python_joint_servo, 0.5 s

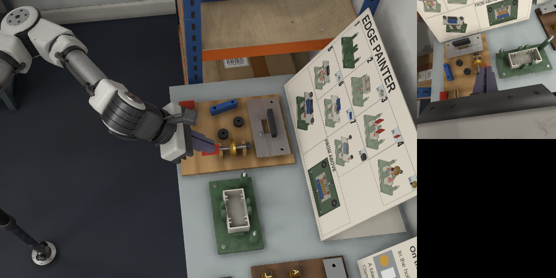R joints -68 87 79 129 -57 -77 120, 762 19 123, 69 -3 -72, -5 -100 0, 3. Torso joints 590. Base. Camera 685 -466 1017, 8 49 -87, 99 -17 -1
arm.servo_j([-1.185, 1.522, 1.385, 2.256, -0.996, -1.341, 2.098])
arm.gripper.move(0.003)
torso.move(0.590)
base.move(0.000, 0.000, 0.000)

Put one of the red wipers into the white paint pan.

arm.servo_j([-0.832, 1.575, 1.421, 2.131, -0.926, -1.448, 1.887])
arm.gripper.move(0.000)
